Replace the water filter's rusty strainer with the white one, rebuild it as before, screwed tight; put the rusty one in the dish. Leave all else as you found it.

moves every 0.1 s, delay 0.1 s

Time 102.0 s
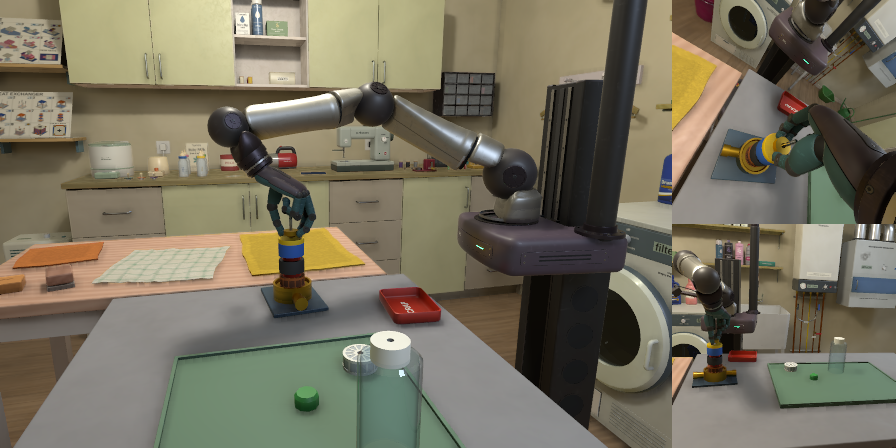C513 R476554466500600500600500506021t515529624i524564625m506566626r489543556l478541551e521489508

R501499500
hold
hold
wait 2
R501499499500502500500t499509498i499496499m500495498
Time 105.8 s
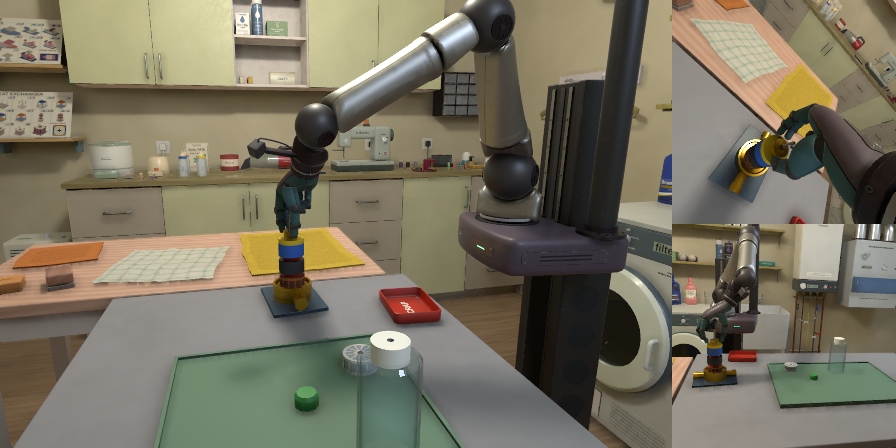C513 R475553466499600500468500595036t515521624i524572625m507572625r490540566l479539559e566457456

R503502499499569499500
R502502500499569499500
R502502500499570498500
R502501500498567498500
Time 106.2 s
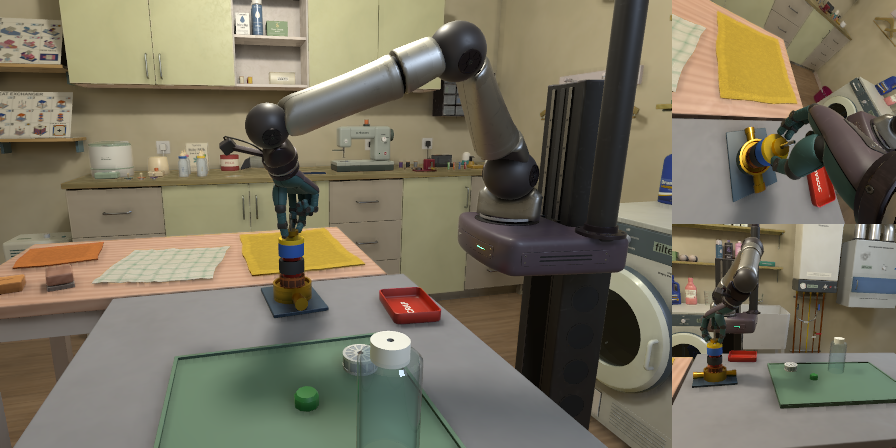C513 R475553466498600501544500590036t515521624i524572625m507572625r490540566l479539559e552470448

R502501500498559498500
R502500501498546499500
R501500501498529499500
R501500501
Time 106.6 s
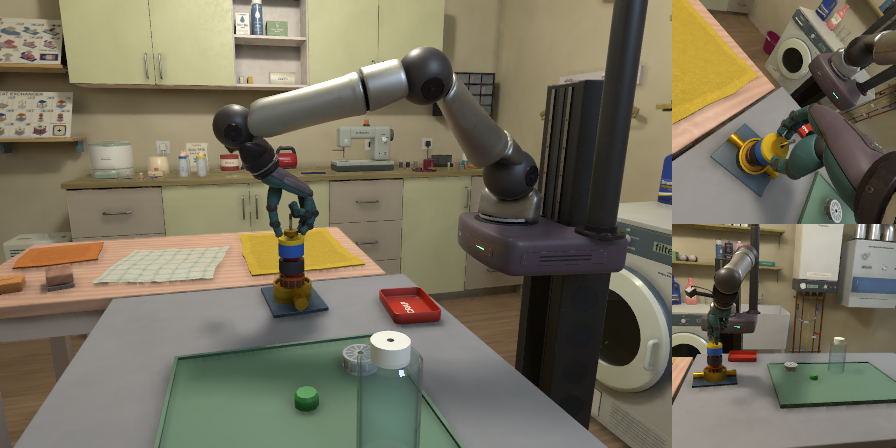C513 R476553466499600501588500547036t515521624i524572625m507572625r490540566l479539559e539480452

R501500501499505499500
hold
R501500501
Rt500502500i500498500m500498500
Rt500505500i500495500m500496500
